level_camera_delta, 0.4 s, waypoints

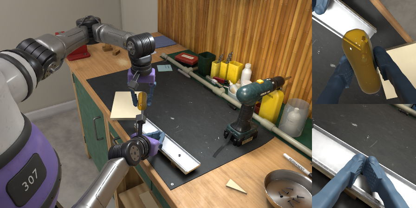R 11 608 721, 47 36 81, 87 -1 -50, 0. L -49 524 808, -1 100 3, -100 -1 2, 27. Camera 1513, 0 55 83, 100 0 0

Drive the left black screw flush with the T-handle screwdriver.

R500514499498501502500 L501501501500397500473
